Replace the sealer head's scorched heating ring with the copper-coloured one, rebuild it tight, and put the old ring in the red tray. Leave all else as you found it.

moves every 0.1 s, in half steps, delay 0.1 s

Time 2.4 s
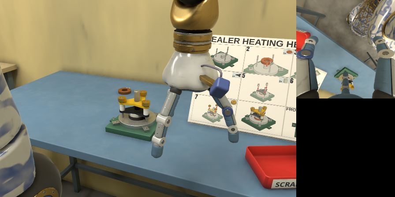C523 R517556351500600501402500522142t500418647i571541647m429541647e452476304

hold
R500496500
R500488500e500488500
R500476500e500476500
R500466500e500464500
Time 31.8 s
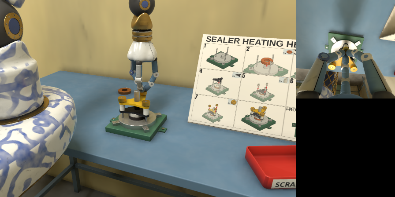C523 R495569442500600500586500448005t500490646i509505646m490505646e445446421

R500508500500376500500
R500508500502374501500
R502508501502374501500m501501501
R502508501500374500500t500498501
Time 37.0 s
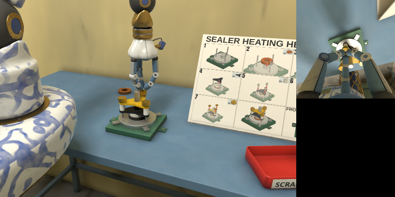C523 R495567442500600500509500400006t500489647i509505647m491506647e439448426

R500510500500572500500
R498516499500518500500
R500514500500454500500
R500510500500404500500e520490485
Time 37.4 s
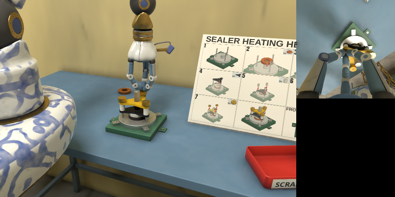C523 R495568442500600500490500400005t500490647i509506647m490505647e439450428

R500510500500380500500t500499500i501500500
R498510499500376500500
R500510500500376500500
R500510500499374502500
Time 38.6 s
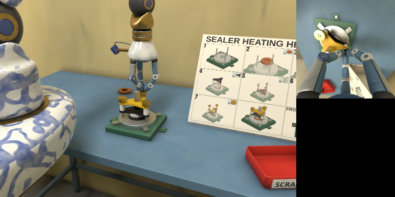C523 R495568442500600500553500584005t500489646i509505646m490505646e455443410

R502510501499376502500
R499510502500376500500m500502501
R499510502502374501500
R500510500501376503500
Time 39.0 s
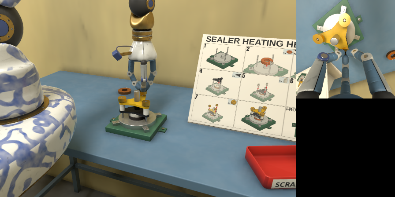C523 R495568442500600500467500594005t500489646i509505646m491505646e460442405

R500510500501376503500
R499510502500382500500i502500502
R499510502500426500500t500499501
R499510502500470500500m500503501
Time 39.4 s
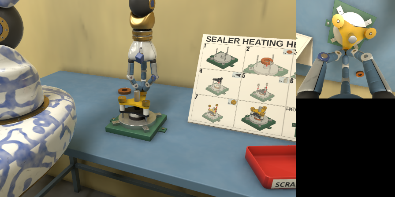C523 R495568442500600500412500547005t500489646i509505646m491505646e465443401

hold
Ri503501501
R502510501502490501500e502504505
R502510501501448503500
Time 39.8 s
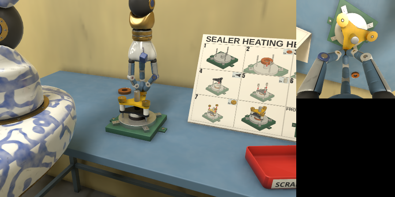C523 R495568442500600500410500543005t500489646i509505646m491506646e465443401

R499510502500402500500t500499501
R499510502500380500500
R499510502502384501500i503501502
R499510502501426503500m499502502
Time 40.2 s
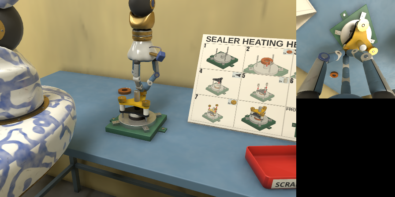C523 R495568442500600500405500469005t500490646i509506646m491506646e469444397

R500510500499470502500
R499510502500492500500m498501502
Rt500498501m498501501
Ri503501501
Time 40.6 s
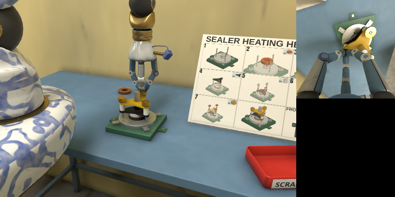C523 R495568442500600500409500458005t500490647i509505647m492506647e470444396

R500508500m497501501
R500498500
R500486500500504500500
R502472501500540500500i501500501
R502464501500578500500t500501500i499499500m500499500
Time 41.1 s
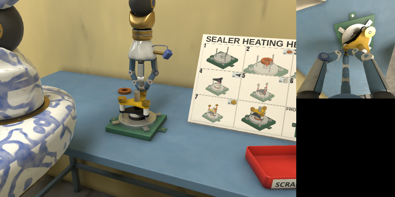C523 R495566442500600500407500463009t500488647i512506648m489506647e468442395

R500474500500596500500t500501499i498499499m501499499
R500490500500600500500t500499499i500501499m499500499
R500500500498600499500t500492499i505504499m494503499
R502502501498598499500t500489500i509506500m491505500
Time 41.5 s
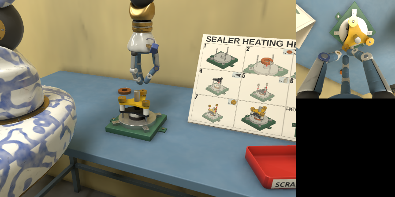C523 R495562442500600500405500532008t500488647i511506647m489506647e462440397

R500500500500600500500
R500500500500600500500
R500508500500600500500i502501500
R500516500498594499500
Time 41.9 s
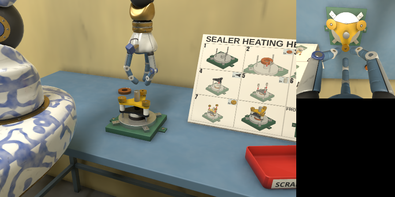C523 R495562442500600500451500587028t500478647i519511647m481510647e459440401

R500524500498560499500
R500526500
R500528500
R500526500
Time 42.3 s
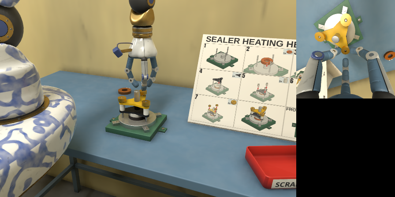C523 R495567442500600500486500599028t500478647i519511647m481511647e460442405

R500520500502500501500
R500512500t500503500i497498500m503499500
R500506500500500500500t500505500i495497500m505498500
Rt500505500
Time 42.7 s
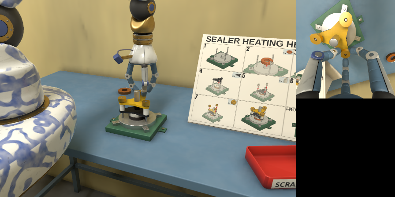C523 R495571442500600500486500599026t500479647i518510647m482510647e462444407

Rt500501500i498499500m505497500
Rt500503498i497498498m503498498
R500500500t500506497i492495496m507496496
Rt500509496i489494494m510494494
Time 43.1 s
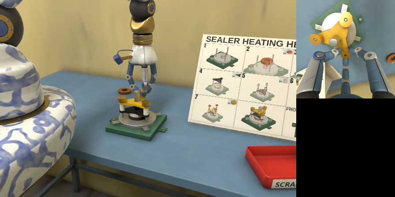C523 R495571442500600500486500599022t500480647i517509647m485509647e462444407

Rt500507497i491495496m507495496
R500498500500494500500
R500498500500462500500i492495496
R500500500500428500500
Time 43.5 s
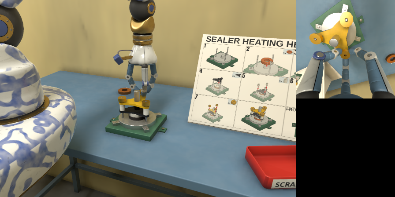C523 R495571442500600500474500597020t500481646i516509647m485509646e462444406

R501500498502412501500
R500500500502410501500t500508497i491494496m509495496
R500498500500410500500t500509497i490493495m510494495
R500498500500416500500t500509496i489493494m511494494
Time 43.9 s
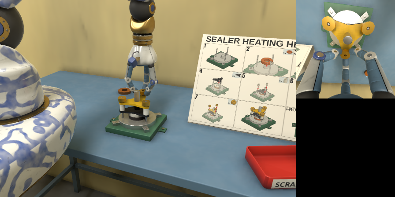C523 R495571442500600500420500561020t500481647i516509647m485509646e466444402

R500490500500446500500
R500480500m510493495
R500468500t500508497i490494495m508494496
R500460500t500506497i492495496m506495497
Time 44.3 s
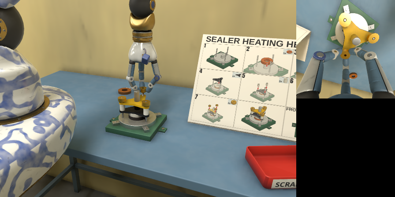C523 R495567442500600500408500540020t500481646i516509646m485509646e466443399

R500462500
R500470500t500507497
R500484500
R500494500
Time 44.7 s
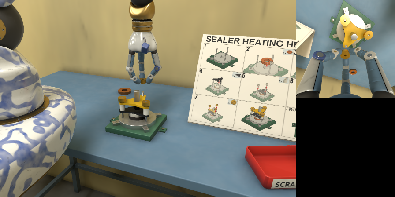C523 R495561442500600500409500540020t500481646i516509646m485509646e463440396

hold
hold
R485508509500506500500
R466518517500514500500
R441530528500526500500
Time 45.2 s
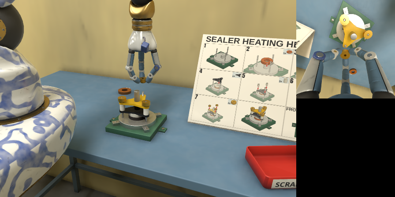C523 R493562443500600500410500543020t500481646i516509646m485509646e462440398

R423542538500536500500
R412554543500540500500
R414560544500540500500t500508497i491494496m508494496
R421564539500536500500t500509496i490493495m509494495
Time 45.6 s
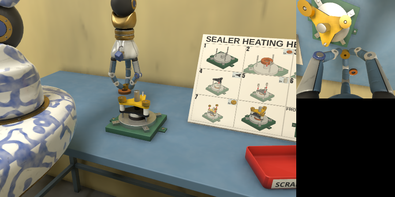C523 R477572451500600500424500565020t500481646i516509646m485509646e458444410

R430566534500532500500t500510496i489493495m510493495
R452568522502522501500
R475566511502512501500
R492554503
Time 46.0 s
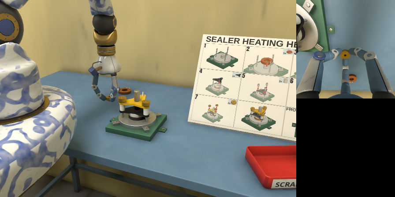C523 R464587457500600500438500579020t500481646i515509647m485508646e455452424

R499536502
R500518500
Rt500508497i491494496m508494496
Rt500507497i493495496m507495496
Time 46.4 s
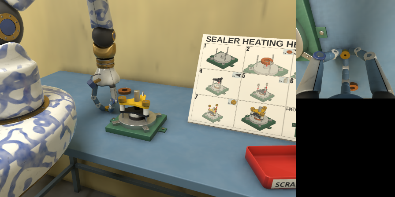C523 R464594458499600500439500579020t500481646i515509647m485508646e456456428

hold
hold
R500502500
R500506500
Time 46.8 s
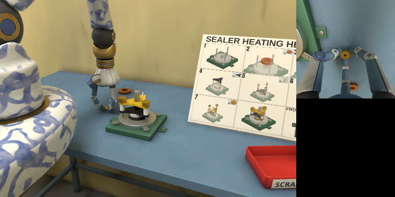C523 R464594458500600500439500579020t500481647i516509647m485508646e456456428

R500506500
R500506500
R500500500t500508497i492494496
R500498500
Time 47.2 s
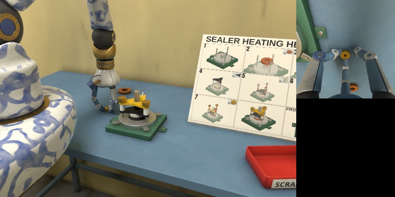C523 R464594458500600500439500579020t500481646i516509646m485509646e456456428

hold
hold
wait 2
Rt500504498i496497498m504497498
Rt500501500i499500500m501500500
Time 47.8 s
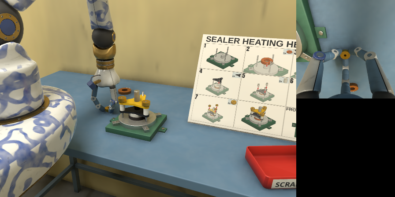C523 R464594458500600500439500579020t500481646i516509646m485509646e456456428

Rt500499500i501500500m499500500
Rt500498500i501501500m499501500
Rt500498500i502501500m498501500
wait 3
Rm499501500
hold
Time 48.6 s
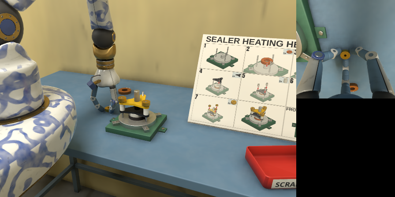C523 R463594458500600500439500579027t500478647i518510647m482511647e456456428

hold
R501478498
R502456496
R506434487501508498500
R514422474500516500500i501501500
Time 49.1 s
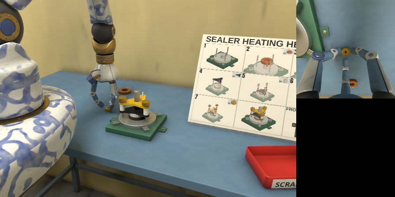C523 R464586457500600500441500581027t500478647i518510647m481511647e454450422

R528418449500530500500
R541420429498542499500
R546426418497546501500
R546432418499548502500
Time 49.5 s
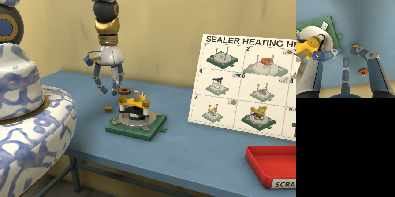C523 R472569443500600500464500593028t500478647i519511647m481511647e450438404

R542448427500542500500
R533468442498534499500
R520496465497522501500
R510514483497512501500
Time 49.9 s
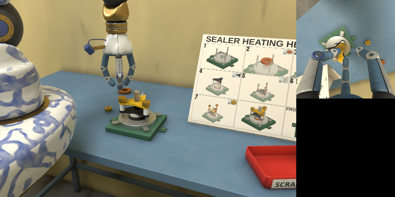C523 R479562431500600501489499599028t500478647i519511647m481511647e447433394

R503514493
R501506498
hold
hold
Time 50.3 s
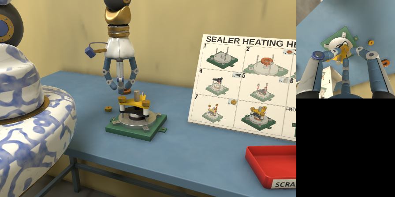C523 R479564430500600500491500600028t500478647i519511647m481511647e449434395

hold
R501516498
R502534496
R501542498
R500536500
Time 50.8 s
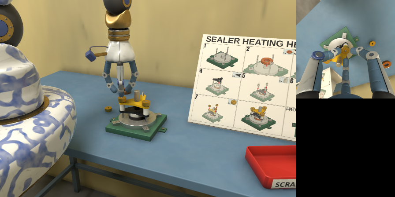C523 R480568430500600500491500600028t500478647i519511647m481511647e453437399

R500520500
hold
hold
Rt500503500i497498500m502498500
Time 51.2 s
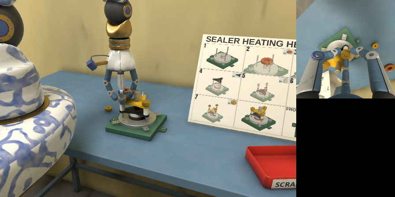C523 R480572430500600500491500600028t500478647i519511647m481511647e454438401

R500500500t500505500i495497500m504497500
Rt500505500
Rt500506500i499499500m501500500
Rt500504498i494497497m505497497
Rt500510495i486492493m513492493
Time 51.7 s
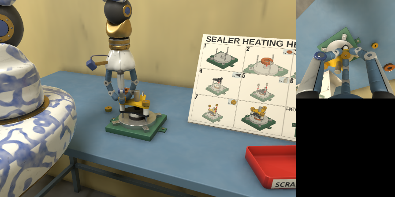C523 R479572430500600500491500600022t500483648i517510647m483510647e454438401

Rt500515491i479488487m520488487
Rt500516491i479488487m521488487
R500500500500496500500t500515492m520488488
R500498500500476500500
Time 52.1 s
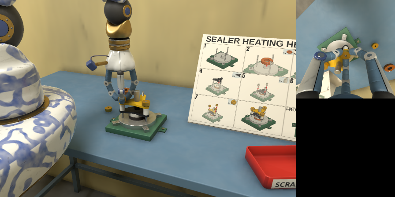C523 R479572430500600500489500599019t500484646i515509646m484509646e454438401

R500498500500456500500
R500498500500450500500i481488488
R502498501502452501500m521491489
R502498501502460501500i484486489m523493488
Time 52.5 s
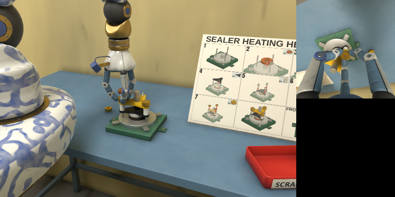C523 R479572430500600500458500591019t500483646i512511646m481505646e456438399

R504498502500468500500i487485490m524495488
R503498503500474500500
R501498503500480500500i487483490m526497488
R499498502500482500500
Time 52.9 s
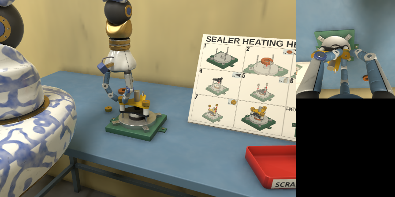C523 R480572430500600500441500581018t500483646i512512646m483504646e457438398

R500498500500482500500i486481489m524499489
R498498499500482500500
R498498499500482500500t499515492i487479488m524501489
R498498499500480500500
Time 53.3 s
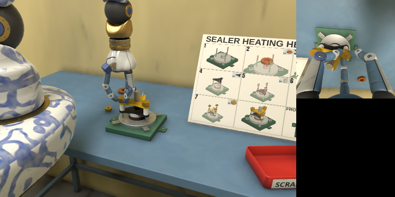C523 R480572430500600500431500572018t500484646i512513646m483503645e458438398

R498498499500480500500t499515492i488477488m525503489
R498498499500482500500t499515492m525505489
R498498499500482500500t499515493i489475488
R496498500500480500500
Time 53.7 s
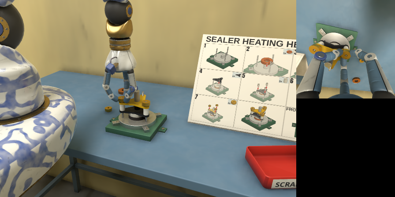C523 R480572430500600500422500563018t500484646i513513646m484503645e459438397

R496498498500480500500
R498498499500480500500
R496498498500480500500
R496498498500480500500
